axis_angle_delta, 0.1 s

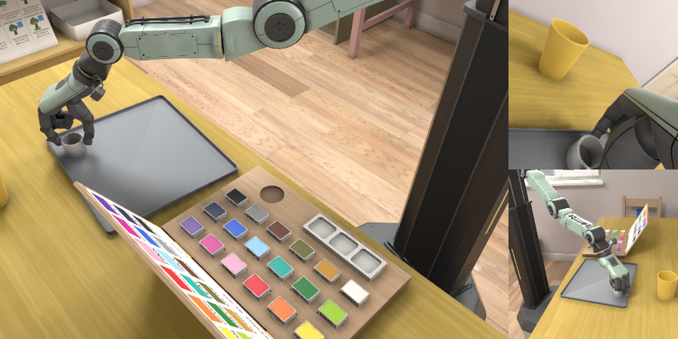R 813 -375 907, 0 0 -100, 89 -46 0, 28, tips 19 23 149, 20 88 150, 8 52 89, -14 48 80. Base. Camera 865 564 1607, -36 -64 -68, -87 49 0

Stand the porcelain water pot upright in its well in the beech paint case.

position: 0.0 0.0 0.0; gripper: 1.2; thumb: 0.1 1.0 -0.2; index: 0.1 -1.0 -0.2; middle: 0.0 0.0 -0.4; ring: 0.0 0.0 -0.4
